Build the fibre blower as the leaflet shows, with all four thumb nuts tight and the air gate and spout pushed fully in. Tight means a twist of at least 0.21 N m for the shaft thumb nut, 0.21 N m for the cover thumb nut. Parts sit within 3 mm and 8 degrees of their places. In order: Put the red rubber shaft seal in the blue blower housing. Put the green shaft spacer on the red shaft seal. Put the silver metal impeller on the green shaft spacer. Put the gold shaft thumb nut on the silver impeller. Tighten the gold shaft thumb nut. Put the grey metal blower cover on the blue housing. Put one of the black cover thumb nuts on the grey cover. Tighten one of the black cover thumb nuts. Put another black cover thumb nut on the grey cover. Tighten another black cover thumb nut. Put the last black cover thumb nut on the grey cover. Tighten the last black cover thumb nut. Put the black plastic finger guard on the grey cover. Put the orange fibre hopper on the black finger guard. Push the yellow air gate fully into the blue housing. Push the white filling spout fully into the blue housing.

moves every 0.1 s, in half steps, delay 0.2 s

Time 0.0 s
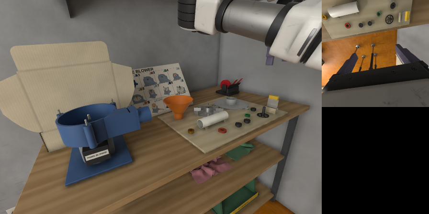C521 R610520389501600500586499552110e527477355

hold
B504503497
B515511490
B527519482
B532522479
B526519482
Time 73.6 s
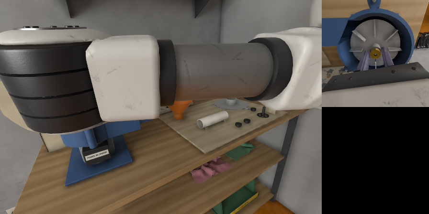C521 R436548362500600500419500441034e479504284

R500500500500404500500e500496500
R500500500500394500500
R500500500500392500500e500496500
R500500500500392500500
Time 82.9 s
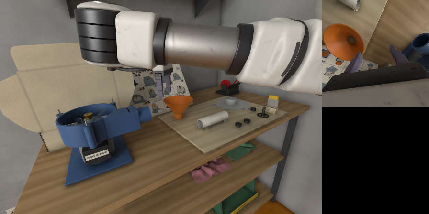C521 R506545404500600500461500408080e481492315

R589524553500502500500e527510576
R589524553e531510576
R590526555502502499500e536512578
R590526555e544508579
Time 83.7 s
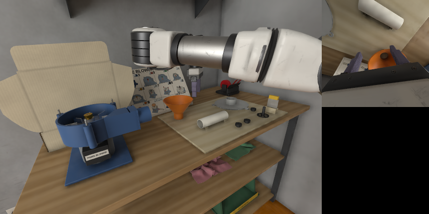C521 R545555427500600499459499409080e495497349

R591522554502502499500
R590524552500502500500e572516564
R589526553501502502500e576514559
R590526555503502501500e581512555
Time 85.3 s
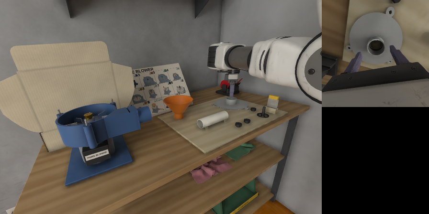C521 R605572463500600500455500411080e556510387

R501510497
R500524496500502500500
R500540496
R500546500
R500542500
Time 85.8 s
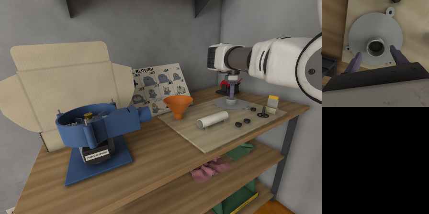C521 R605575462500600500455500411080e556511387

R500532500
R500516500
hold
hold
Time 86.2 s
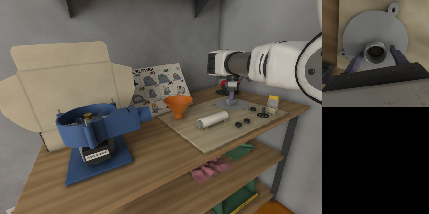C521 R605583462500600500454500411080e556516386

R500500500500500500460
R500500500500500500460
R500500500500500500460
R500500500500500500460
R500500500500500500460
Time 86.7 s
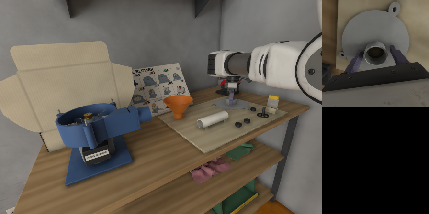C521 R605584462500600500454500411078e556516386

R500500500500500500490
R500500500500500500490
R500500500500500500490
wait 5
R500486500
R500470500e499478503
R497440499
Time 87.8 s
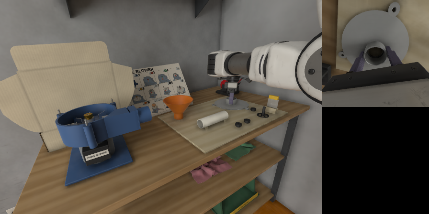C521 R605584462500600500454500411059e556516386

R493414495
R480400488
R466400482e453444488
R451410471
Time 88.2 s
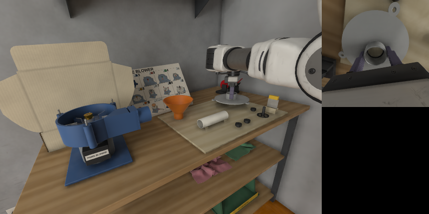C521 R604573462500600500454500411059e554510386

R438420463500502500500
R425438456
R416452452e408472458
R410466448e411474454
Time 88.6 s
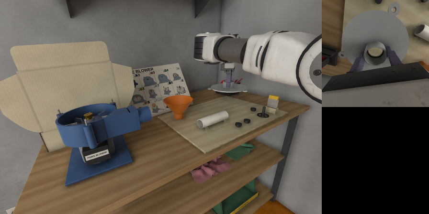C521 R594554456500600500454500411059e541500383

R408476445e412482449
R408482445498502501500e417490444
R408484445e422494442
R408484445e423496434
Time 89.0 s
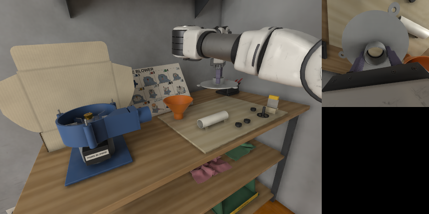C521 R575546445500600500454500411059e521495373

R408484445e428494432
R408484445e432496427
R408484445e440492425
R409484446500502500500e444496423
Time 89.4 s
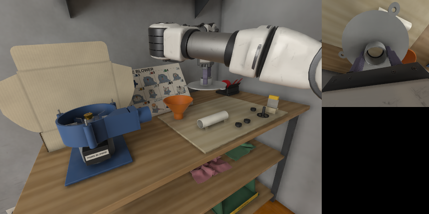C521 R553543432500600500453500412059e501493355

R409484446e450496422
R406484445e455498422
R408484445e461498421
R409482446e466498423
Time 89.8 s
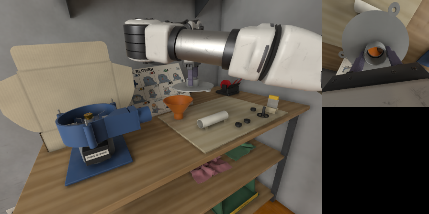C521 R535540421500600500452500412059e492493342

R409482446e471498423
R409482446499502498500e475500427
R410484445e479502425
R410484445e484500431
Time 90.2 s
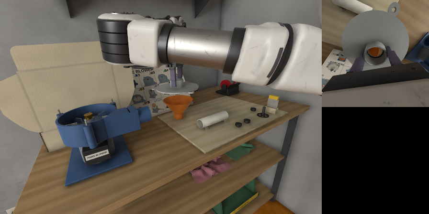C521 R515537410500600500452500412059e484493325

R409484446e488500434
R409484446e494482433
R409484446e500468435
R409484446e502476443
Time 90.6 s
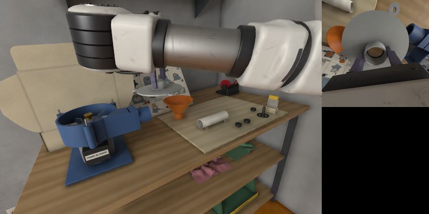C521 R495534398500600500451500413059e480493310

R410484445500502500500e501490450
R410484445e501498454
R409482446e501502459
R409484446e502500465
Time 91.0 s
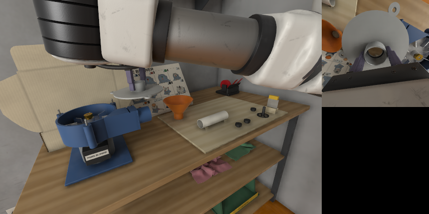C521 R475532386501600500450500413059e480489297

R409486446e503498471
R408488445e503500476
R410494445501502502500e501500481
R419508452e500506487
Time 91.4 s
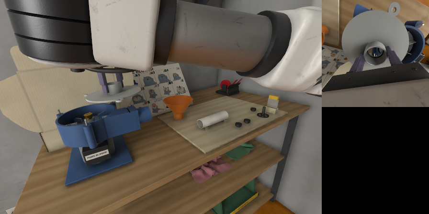C521 R455529374501600500450500413059e481489289

R432520461e499514489
R461528477e497516495
R487526493e496516497
R500514500e497510499
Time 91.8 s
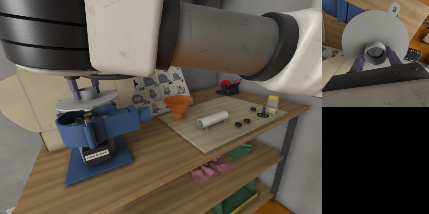C521 R438531364500600500449500414059e481491286

hold
hold
hold
R503498501
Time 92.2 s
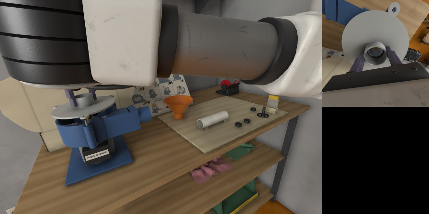C521 R436535363500600500449500414059e480494286

R504500498
R502502499
R500504500
R500506500
R500508500
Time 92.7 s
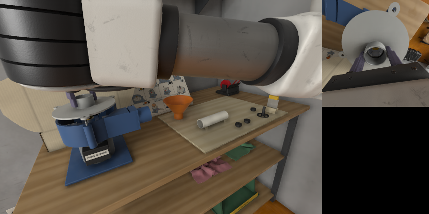C521 R436535362500600500449500414059e480494285

R502514499
R502518499e499504498
R500516500e501500497
R500510500
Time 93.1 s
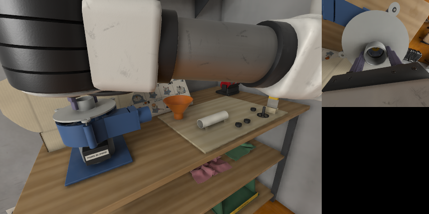C521 R436538363500600500449500414059e480496285

hold
hold
hold
R500502500502500499514
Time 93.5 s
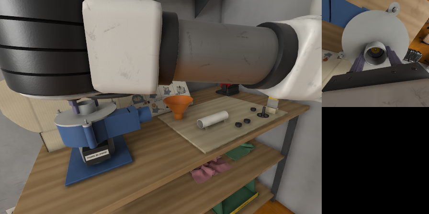C521 R436541362500600500449500414059e480496285

hold
hold
hold
hold
hold
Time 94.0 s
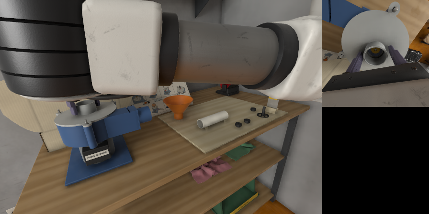C521 R436541362500600500449500414073e480496284

R500486500
R503470501500500500469
R506446503
R514432506498496501500
R547446516498490501500e506466503
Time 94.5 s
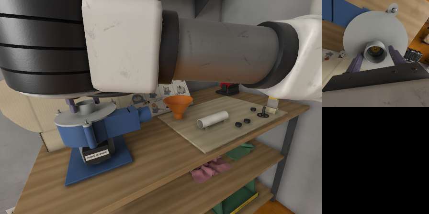C521 R436538362500600500449500414073e480495285

R581472530500488500500e505474497
R596496537499486498500e503492496
R601512537499486498500e499500503
R601524537500488500500e498504505
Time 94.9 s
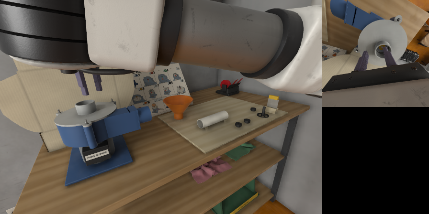C521 R446527366499600500454500411042e481489285

R598528537500488500500e498504513
R598530537499488498500e497506520
R599530538499488498500e496506522
R599530538502488499500e496504531
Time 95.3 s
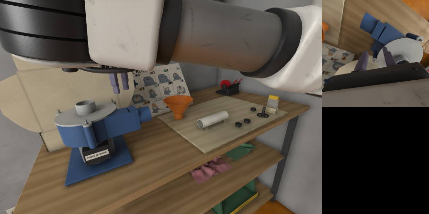C521 R468531374499600500463500407042e481489287

R598530537500488500500e496504536
R598530537500490500500e497504542
R596530537500490500500e499502550
R596530537500488500500e501502558
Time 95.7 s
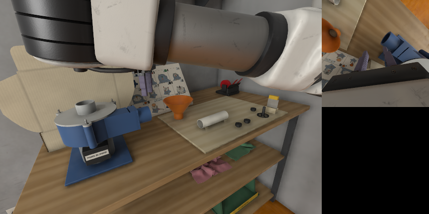C521 R489538383499600500472500404042e480490293

R598530537501488497500e504502563
R599530538501488497500e507498564
R599530538500488500500
R598530537500488500500
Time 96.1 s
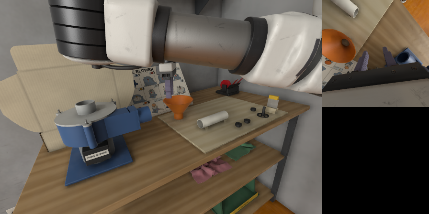C521 R511544391500600500480500402042e480490306

R598528537502490499500e519506578
R596528537500488500500e526500584
R596530537500488500500e532502587
R596530537500488500500e536508585
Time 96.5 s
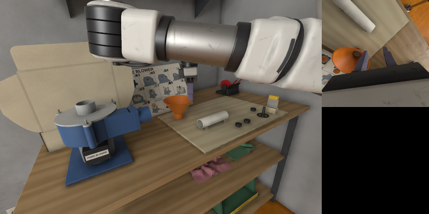C521 R532551399500600500489500401042e484490323

R598530537502488499500e539514583
R598528537502490499500e546512584
R598530537500490500500e554514585
R599530538500488500500e558512580
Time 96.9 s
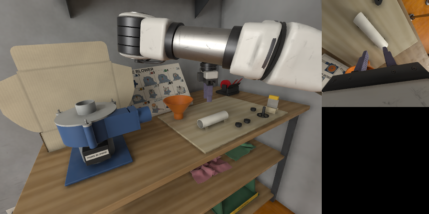C521 R554557407500600500498500400042e492492342

R597530539502488499500e566516578
R596528537502488499500e567516571
R598530537500488500500e572520568
R599530538500488500500e576520564
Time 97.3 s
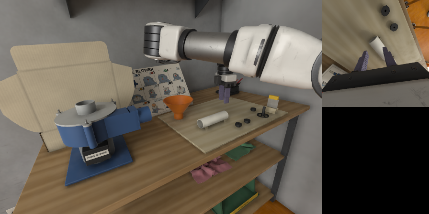C521 R575564415500600500507500400042e505495360

R598530537502488499500e581524559
R598528537502490499500e584520553
R596530537502490499500e589522548
R591528536502490499500e584522540
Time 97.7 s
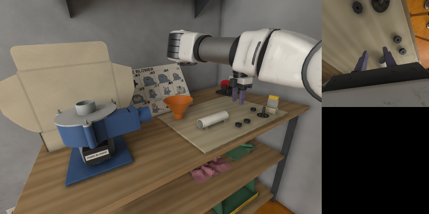C521 R596570423500600499516499401042e522499374

R582524532500490500500e583520533
R559518523500492500500
R537512514
R515506508502498499500
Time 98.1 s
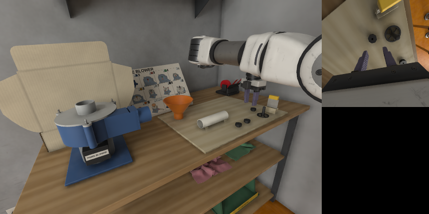C521 R616576431500600499523499403042e541504383

R505500502
hold
hold
hold
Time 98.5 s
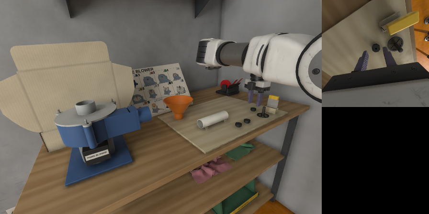C521 R621578432500600499526499403042e546506385

hold
R498500501
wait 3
R500508500
R501518497
R501530497
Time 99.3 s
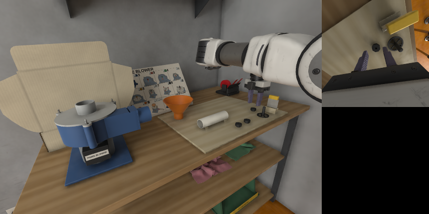C521 R621578433500600500526500403042e546505385

R502538499
R500534500
R500522500
R500510500
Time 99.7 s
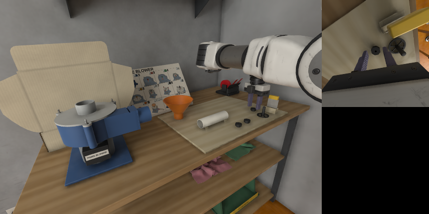C521 R621584432500600500526500403042e546509385

hold
hold
R500500500500500500460
R500500500500500500460
R500500500500500500460
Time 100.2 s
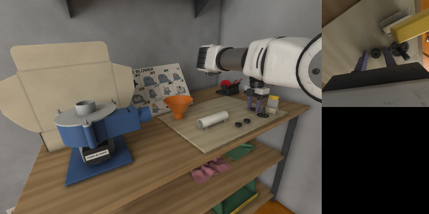C521 R621587432500600500526500403042e546511385

hold
R500500500500500500460
hold
hold
hold
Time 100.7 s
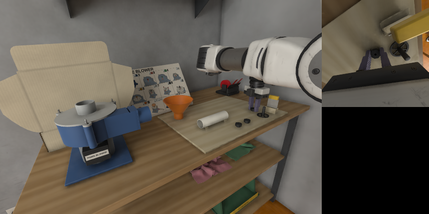C521 R621587432500600500526500403025e546511385

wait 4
R500488500e501486502
R495474498500496500500
R472468490500486500500
R444466484500474500500
R424466479500468500500e431472475
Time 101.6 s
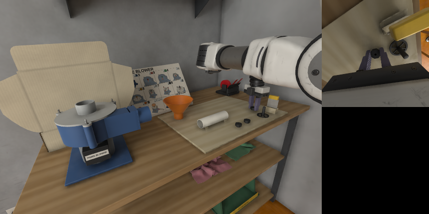C521 R621584432500600500527500404025e546508385

R415466477500464500500e422468467
R412470474498462501500e421470460
R410470475498462501500
R410472475498464501500
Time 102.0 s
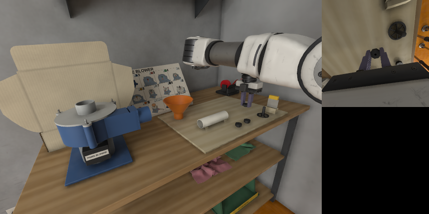C521 R606577428500600501548500412025e531503379

R410470475498464501500e430474449
R410470475500464500500e435472446
R412472474500464500500e438474442
R412472474498462501500e442478440
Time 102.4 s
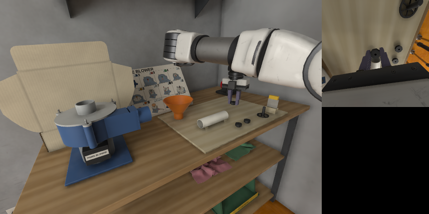C521 R587571422500600500570500429025e515497369

R410472475498462501500e448476439
R410472475498464501500
R410470475500464500500
R410470475500462500500e457480430
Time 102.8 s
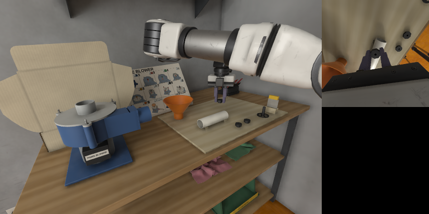C521 R567564417500600500587500451025e502492356

R412472474498462501500e464474431
R412472474498464501500e469478433
R410472475500464500500e471482432
R410470475500464500500e476482433
